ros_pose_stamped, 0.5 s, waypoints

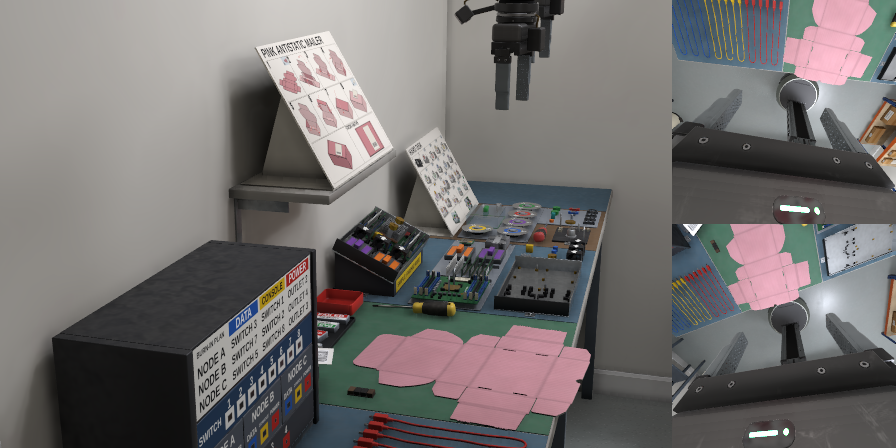R 517 -65 634, 1 1 -100, 0 -100 -1, 110. L 468 281 596, 0 1 -100, 0 -100 -1, 110. Base. Camera 53 1805 814, 42 -87 -27, -90 -43 -1
right_pose: {position: {x: 0.5171, y: -0.0645, z: 0.6336}, orientation: {x: -1.000, y: 0.000, z: -0.003, w: 0.003}}
right_gripper: {position: 0.1100}
left_pose: {position: {x: 0.4683, y: 0.2814, z: 0.5956}, orientation: {x: -1.000, y: 0.000, z: -0.002, w: 0.003}}
left_gripper: {position: 0.1100}
base: {forward: 0.0000, left: 0.0000, turn_left: 0.000}

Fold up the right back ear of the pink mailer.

right_pose: {position: {x: 0.5242, y: -0.0552, z: 0.6308}, orientation: {x: -1.000, y: 0.000, z: 0.000, w: 0.000}}
left_pose: {position: {x: 0.4748, y: 0.2899, z: 0.5913}, orientation: {x: -1.000, y: -0.001, z: 0.000, w: 0.000}}
base: {forward: 0.0012, left: 0.0000, turn_left: 0.004}
